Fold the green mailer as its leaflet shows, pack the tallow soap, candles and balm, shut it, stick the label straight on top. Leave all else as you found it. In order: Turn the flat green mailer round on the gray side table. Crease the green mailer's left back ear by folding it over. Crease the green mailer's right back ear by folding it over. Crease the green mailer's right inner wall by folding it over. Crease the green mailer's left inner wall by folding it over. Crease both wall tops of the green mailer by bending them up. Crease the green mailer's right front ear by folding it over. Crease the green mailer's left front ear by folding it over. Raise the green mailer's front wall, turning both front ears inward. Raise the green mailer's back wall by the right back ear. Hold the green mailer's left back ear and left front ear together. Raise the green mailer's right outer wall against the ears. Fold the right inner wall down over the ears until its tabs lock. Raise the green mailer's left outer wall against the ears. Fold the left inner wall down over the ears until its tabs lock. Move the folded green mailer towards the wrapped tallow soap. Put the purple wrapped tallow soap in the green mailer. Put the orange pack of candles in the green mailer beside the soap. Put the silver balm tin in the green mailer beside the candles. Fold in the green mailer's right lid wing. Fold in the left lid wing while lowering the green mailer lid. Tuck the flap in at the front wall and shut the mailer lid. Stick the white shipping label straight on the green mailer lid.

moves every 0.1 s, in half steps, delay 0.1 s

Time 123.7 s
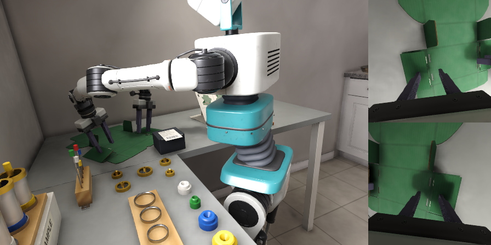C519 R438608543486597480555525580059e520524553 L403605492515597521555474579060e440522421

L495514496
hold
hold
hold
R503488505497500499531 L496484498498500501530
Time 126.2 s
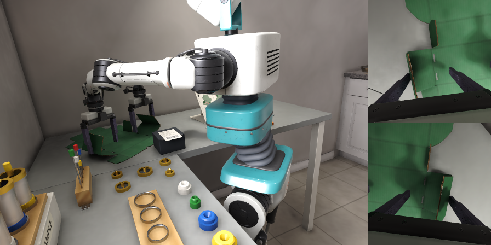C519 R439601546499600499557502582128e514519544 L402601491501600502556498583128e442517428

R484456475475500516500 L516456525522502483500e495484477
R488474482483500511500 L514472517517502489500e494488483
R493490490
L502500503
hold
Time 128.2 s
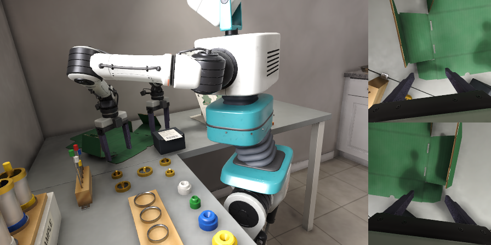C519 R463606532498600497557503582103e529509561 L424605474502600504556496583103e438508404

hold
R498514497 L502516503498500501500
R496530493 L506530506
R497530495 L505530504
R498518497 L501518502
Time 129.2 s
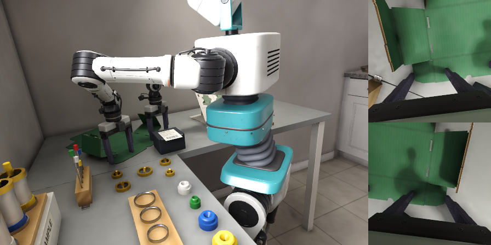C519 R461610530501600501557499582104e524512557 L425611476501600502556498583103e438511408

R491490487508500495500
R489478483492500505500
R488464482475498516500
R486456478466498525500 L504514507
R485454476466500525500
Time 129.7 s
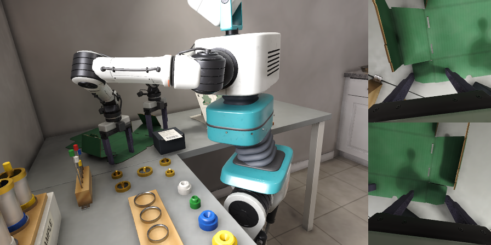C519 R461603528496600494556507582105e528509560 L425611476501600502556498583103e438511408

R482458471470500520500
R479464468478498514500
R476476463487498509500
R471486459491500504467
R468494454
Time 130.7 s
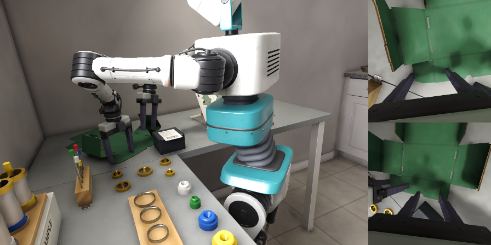C519 R450595513486597480555524580053e526509558 L425611476501600502556498583103e438511408

R499548503e499524503
R510554520e507528510
R509542518e505522508
R504530509e502512503
R500522504
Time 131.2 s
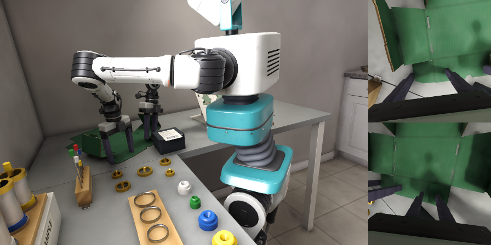C519 R451607514485597479554526580040e525515558 L425611476501600502556498583103e438511408

R499520503
hold
R499516503
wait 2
L507508510
L508504512
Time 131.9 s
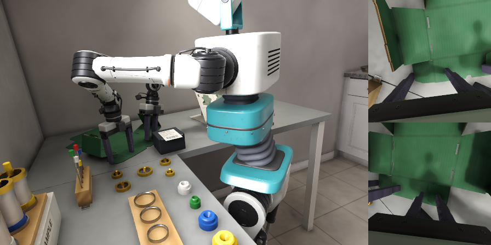C519 R451608514485597479554526580039e525516558 L425611476501600502556498583103e438511408

L506500513497500502500
L506498513492500505500
L506494513488500508500
L507490510490500507500
L509478513505502497500
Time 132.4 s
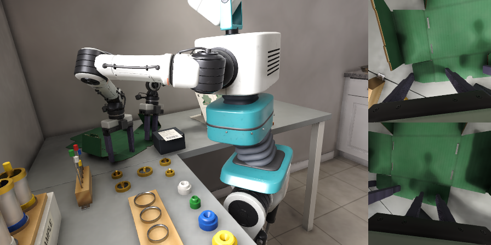C519 R451608515486597480555525580040e525515558 L425609477495600494556508583103e439509414

L510464515524502485500
L509456518532500477500
L513456520534500475500
L515460524529500482500
L518464529520502487500
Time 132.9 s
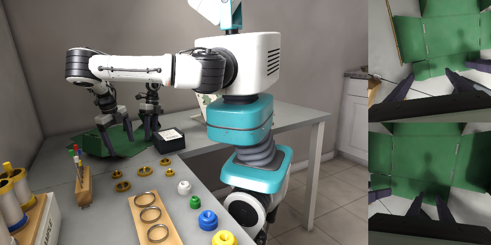C519 R451608515486597480555525580040e525515558 L427599479509598515555482581104e438509401

L523474535511502491500
L526484540504500495468
L531492544
L531502544505500497463e501496528
L529516541
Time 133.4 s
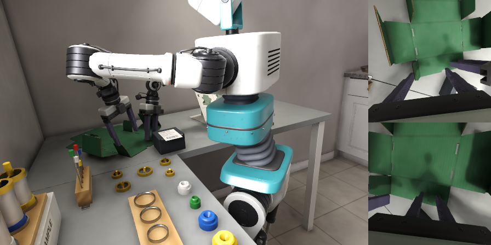C519 R451608515485597480555525580040e525515558 L433592487512597520555477581103e438507402

L526530536504502495460
L516544525502502496460
L508546512503500498475
L496548498
L489552486
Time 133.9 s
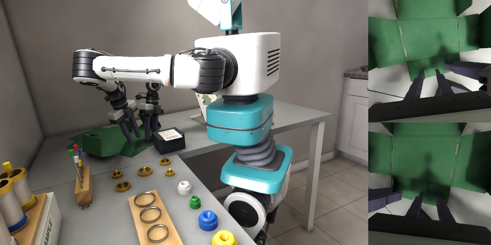C519 R451608515485597480555525580040e525515558 L437600494514597521555475580039e438510409

L487544487
L492530491
L496518498
hold
hold
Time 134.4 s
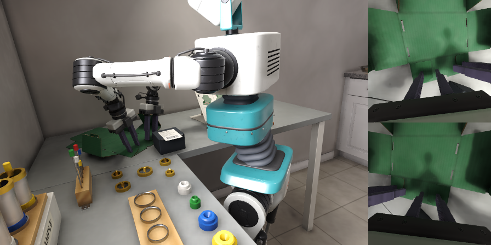C519 R451608515485597480555525580040e525515558 L436608491514597522555474580039e437515408

R507488510504498495500 L494488494495500503500
R512466523512498492500 L489470490488498508500
R517462530519500500500 L485466481487500509500e505460511
R523480532524502508500 L482476471487500509500e504468507
R523498532529502515500 L476494466487500509500
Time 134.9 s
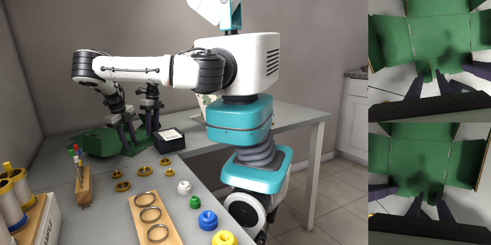C519 R454602520487599491555515582040e525510558 L433602488509599514555483582039e438510409

R520506530529502519500 L473508462485500510500
R516508525526502521500 L477518468486500511500
R515508519525502524500e504482500 L486520478486500511500
R509508511525502524500e497502499 L493514490490500507500
R503508505524502525500
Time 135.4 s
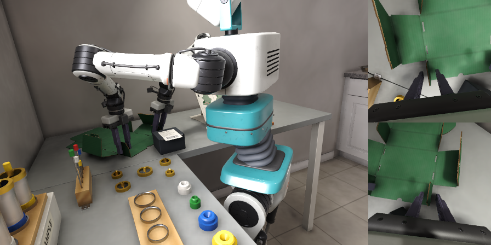C519 R459604527465592519555504584040e529501558 L427605480500600501556500583039e439507412

R500508500523502528500
R500506500523502528500
R500506500523504528500
R498504501522504526500
R500502500513502516500
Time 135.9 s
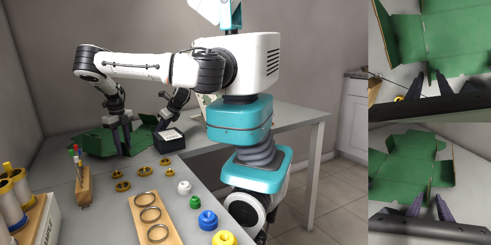C519 R460606527446576536556501583040e524506556 L427605480500600500556500583039e439507412

R500500500504500507500
hold
R500502500500500500460 L500502500500500500482
hold
hold
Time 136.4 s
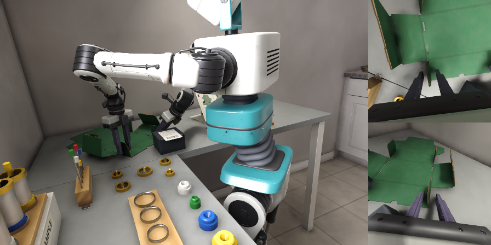C519 R460606527442572539556500583040e522509554 L427606480500600500556500583039e439507412

L500500500
hold
hold
hold
hold
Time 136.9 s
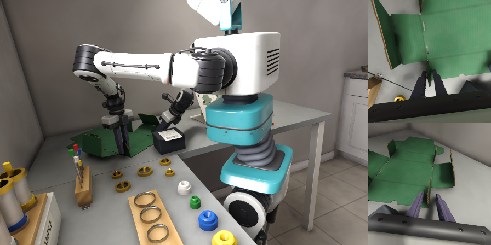C519 R460606527442572539556500583026e522509554 L427606480500600500556500583021e439507412

hold
hold
R498498501500500496500 L498498501501500502500
R497494502493500485500 L497494502507500510500
R493490504484500475500 L493488504511500517500
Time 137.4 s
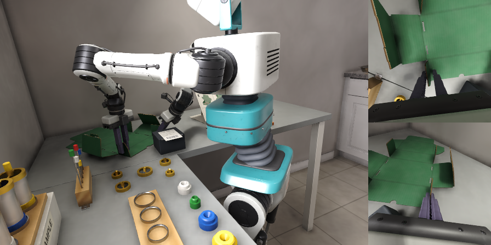C519 R459605528444574538556499583002e522508554 L427605480498600501556500583021e439507412

R493488507478500469500 L492484505513500520500
R493488507478500469500 L490484507514500522500
R492490505478500469500 L488486508514500522500
R490490507478500469500 L488486508516500521500e500494478
R488492508478500466500 L488488508516500521500e497508473
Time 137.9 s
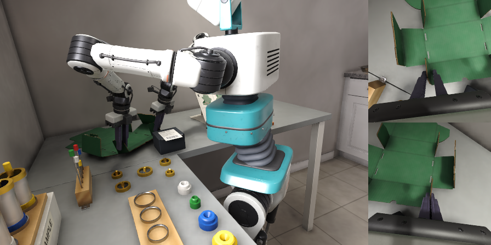C519 R457601530470593520556500583002e527500557 L424601482477596516556500583021e439501405

R488494508478500466500 L485490510514500522500e496512476
R490496507478502466500 L485492510514500522500e499506487
R491496508478500466500 L485492510514500522500
R491498508478500466500 L483494511516500521500
R491500508480500470500 L485498510514500517500
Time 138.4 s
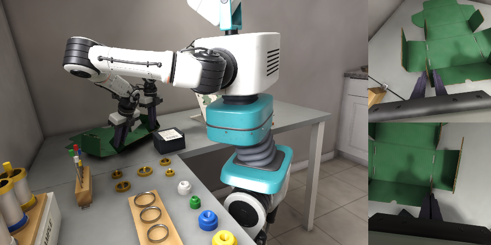C519 R453599532500600499556501583002e522508553 L420598484458586528556500583021e438504400

R495502503490500480500 L490498507508500512500
R500504500497500492500
hold
R504506500 L500500500500500500478
hold
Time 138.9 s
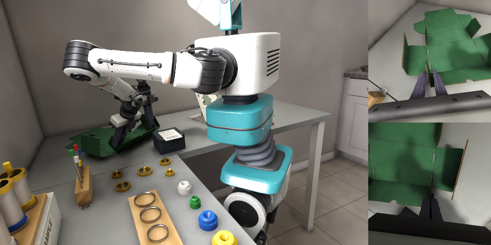C519 R452599532508600494556500583002e518512550 L419598485453583531556500583021e438505400

hold
hold
hold
hold
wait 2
R518504498493502490500 L509500503495504492500
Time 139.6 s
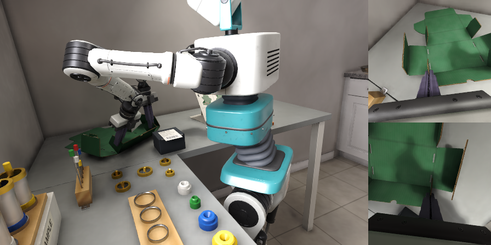C519 R452599532507600495556500583002e518512550 L419598485453583531556500583001e438505400

R532502498488506482500 L519500507489506483500
R544502498485508476500 L525500510486508478500
R550502496483508473500 L528502510483510478500
R553502497483510473500 L529502512482510476500
R553504497480510473500 L529502512482510476500
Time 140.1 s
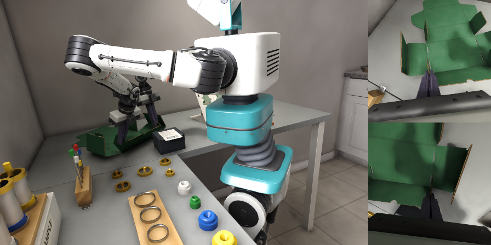C519 R460598532520597484561501579002e519515551 L424598487467591525561500579001e439501404

R549504499478510474500 L529504512480510477500
R551504498478510474500 L530504514481510479500
R547506498482508476500 L529504512484510482500
R539506498485506481500 L524504511487508484500
R525504498490502488500 L514504507495504492500
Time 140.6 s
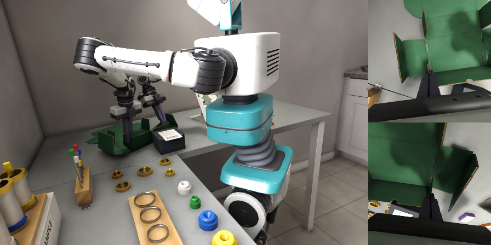C519 R472598531537586464568500573002e520521552 L432598490490599509568500573001e440503414

R512504500496500493500
L501502502500500500500
R503504498 L498502501
hold
R502504499499500498524
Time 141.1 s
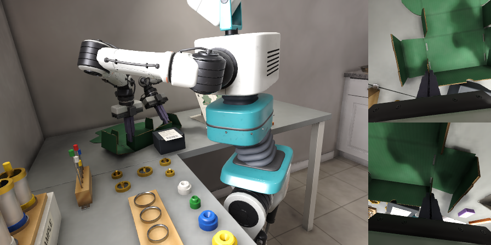C519 R475598531541582461569500572002e520523552 L434598491494600505570500572001e440504417

hold
hold
hold
hold
R500500500
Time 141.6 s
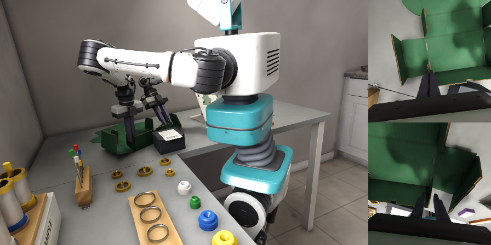C519 R475598531541582460570500572026e520524552 L434598491494600506570500572001e440504417

R497496502503500501508 L497504499
R482474516511500510500 L495506503493500493500
R467452533517500520500 L490510507485500484500
R454450547522500524500 L491512508481500481500
R445462555522500524500 L493514507484500482500
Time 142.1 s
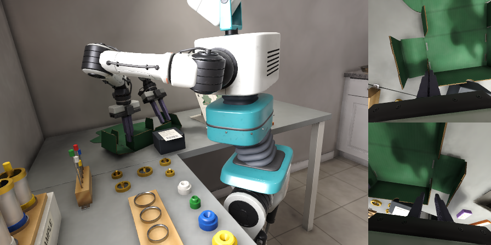C519 R470592536533589468570500572034e521518554 L433599492502600498569500572001e441506421

R437482557522500524500 L494516506490500488500
R435500561522500524500 L496516505493500493500
R434512564524500523500e485494481
R434516564524500523500e488496482
R433522562522498524500
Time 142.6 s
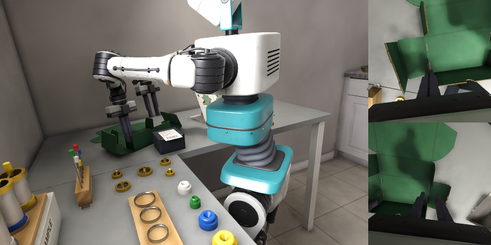C519 R451590554510599491570499572034e518512550 L432599493511599489570500572001e443512431

R437532560524498525500
R445546552524500525500
R457554540521500522500
R476538522514500515500
R492514505504500507500
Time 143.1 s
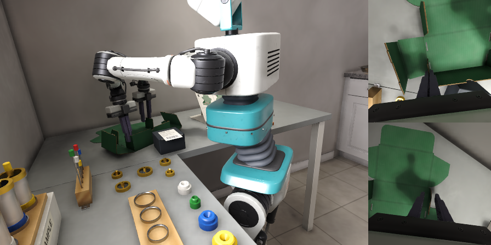C519 R439600565491599509569499572034e517516549 L432599493511599489570500572001e443512431

R498502501
hold
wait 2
R498502501
R499502503
hold
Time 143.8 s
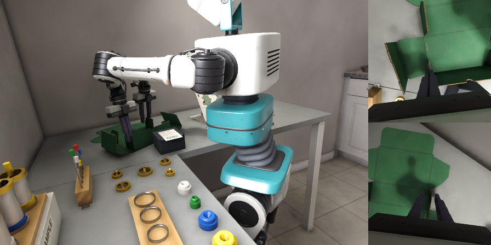C519 R439600566490599510569500572034e518516550 L432599493511599489570500572001e443512431

hold
hold
R497524502
R498542504500502500466
R497532502
hold
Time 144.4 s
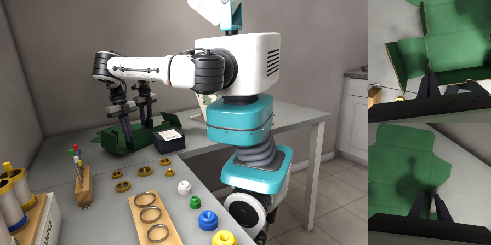C519 R439606566490599510570500572034e517520549 L432599493511599489570500572001e443512431

R498500501
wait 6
R498500501
hold
hold
R498492501510500508505
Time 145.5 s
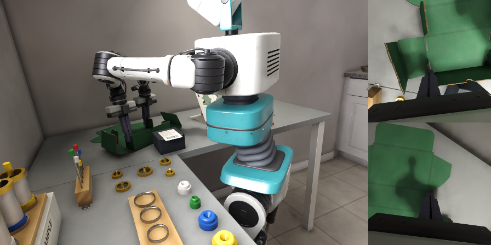C519 R439606566490599510570500572002e518520549 L432599493511599489570500572001e443512431

R501486497519500519500
R507484496522500524500
R510484493522500524500e539456534
R511486491522500524500e535470528
R510486489524498525500e530482524
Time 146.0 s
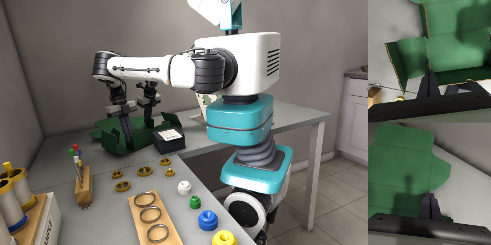C519 R440602566472592529570499571002e525509557 L432599493511599490570500572001e443512431

R508486487524498525500e525492520
R507488486521498525500e518506517
R509490485521498525500e513512513
R510492482522498524500
R510496482522498524500
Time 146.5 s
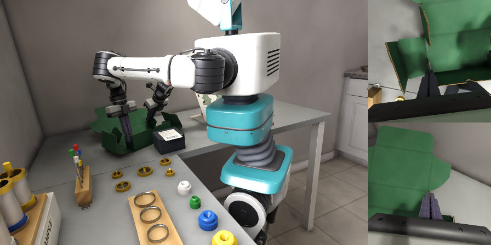C519 R443597563452573549571499571002e531508562 L432599493511599489570500572001e443512431

R511498481522496524500
R511502481522496524500
R513506480521498522500
R520514473513498513500
R528522465
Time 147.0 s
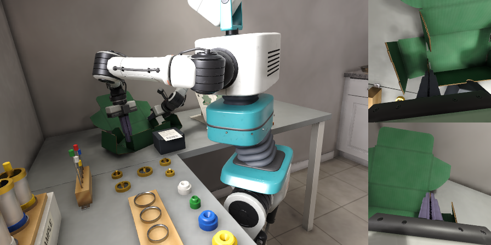C519 R447594560437546562570500571002e528514561 L432599493511599490570500572001e443512431

R533530459
R531536456496496493505
R528542458 L499512506503498501500
R524544463
R516540473
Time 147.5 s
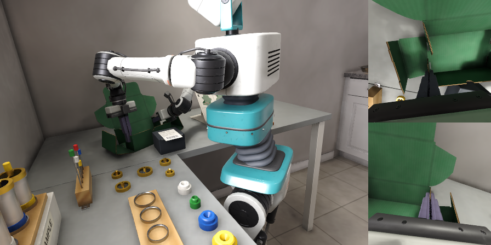C519 R454596553437542565571500570003e526518559 L432599492511599489570500572001e443512431

hold
hold
hold
hold
hold
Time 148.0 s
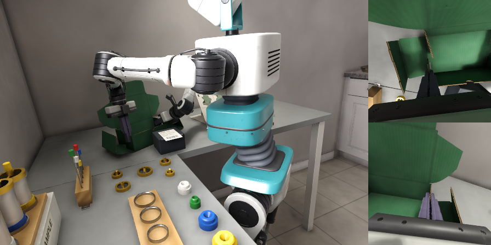C519 R456598551437544563571500571003e526520558 L432599492511599489570500572001e443512431

R497522492
R499524491
R499524491495496496500
hold
R497522492
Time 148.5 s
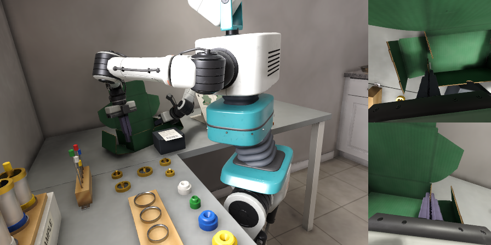C519 R456599551437545563571500571003e526520558 L432599492511599489570500572001e443512431

hold
L500512507503500501540
L500512507503500501540
L500512507503500501540
L498510504501498502540
hold
L498500501500500500500
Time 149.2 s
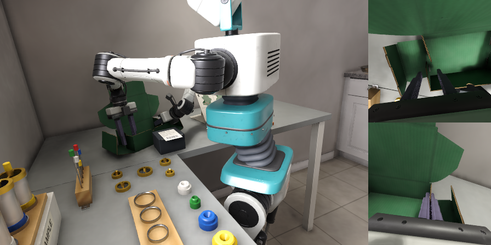C519 R456599550436545562570500571002e526520559 L432601493511599490569500572049e443513431

L497502502501500502500e501492497
L491502508512500511500e493478478
L483502514521502522500
L480502517525502524500
L480502520526502526500
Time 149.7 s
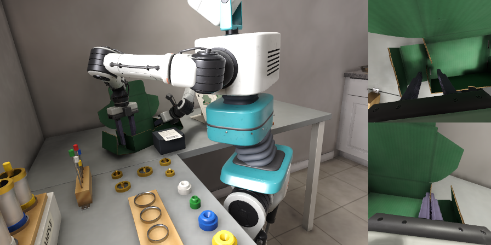C519 R456599550436545562570500571002e526520558 L430601495499600500570500571049e442509426

L480502520526502526500
L480500517526502526500
L480500517526502526500
L481500519526502526500
L481498519526502526500
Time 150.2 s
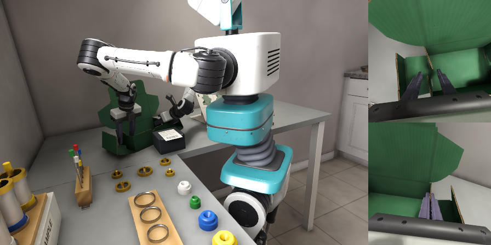C519 R456599550436545562570500571002e526520559 L425601500475594525571500570049e440504417

L483498518525502524500e490524470
L488498510516500514500e491528475
hold
L497500502501500502500
L498502501500500500460
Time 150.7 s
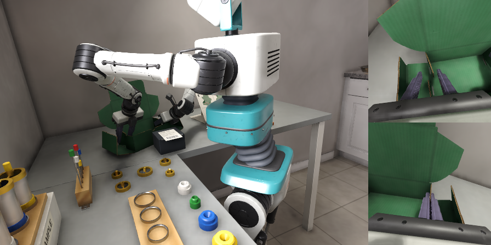C519 R456599550436545562570500571002e526520559 L422600503463584539572500569049e439507412

L498504501500500500460
L498502501500500500460
L498502501498500501460
L498502501498500501480
hold
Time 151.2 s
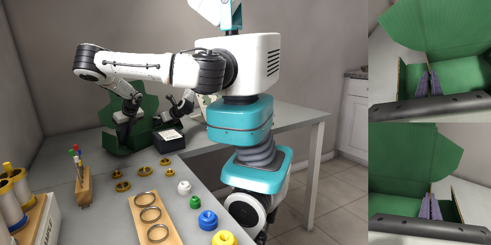C519 R456599550436545562570500571002e526520559 L422600503462584538572501570009e439507412

L498502501
hold
hold
hold
R501510497498498497490
R501502497498498497522
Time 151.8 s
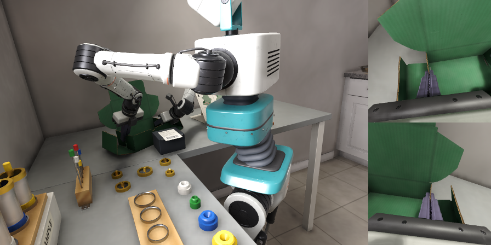C519 R456599550436546562570500571002e526520559 L422600503462584538571501570002e439507412

R501498497
R499498498499500498500
hold
hold
hold
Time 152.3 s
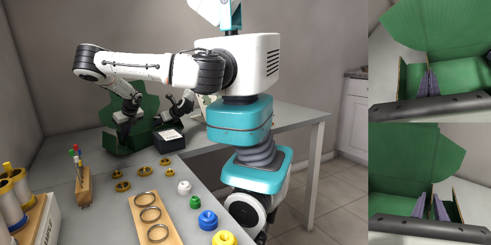C519 R456599549436547561570500572024e526519559 L422600503462584538572500570002e439507412

R501498502
R508482495 L501510497
R514466489497500499520 L502518496
R511464488485496495500 L504526495
R503468491472492490500 L506536491
